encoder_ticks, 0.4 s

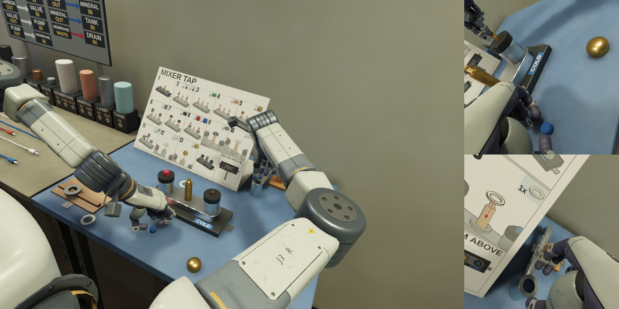R joints 84 24 -82 67 58 -74 54, 722 -148 80, -10 1 -99, 98 -16 -10, 40, tips 15 20 124, 24 75 125, 6 74 125, -10 40 67, -21 39 60. L joints 96 36 -116 130 41 -52 73, 422 34 11, 0 0 -100, -76 65 0, 15, tips 17 -26 107, 17 -68 107, 6 -43 74, -10 -40 66, -22 -40 59. Torso joints 639. Base. Camera 38 -308 576, 79 31 -53, 43 -89 12
3008,2326,1112,2809,2712,1207,2660,40,15,20,124,24,75,125,6,74,125,-10,40,67,-21,39,60,3142,2462,726,3523,2515,1454,2879,15,17,-26,107,17,-68,107,6,-43,74,-10,-40,66,-22,-40,59,639,0,0,2048

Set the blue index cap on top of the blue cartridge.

3008,2326,1112,2809,2712,1207,2660,40,15,19,124,24,75,125,6,75,125,-10,40,67,-21,39,60,3113,2460,721,3512,2482,1456,2886,7,18,-30,107,18,-60,108,6,-43,74,-10,-40,66,-22,-40,59,639,0,0,2048
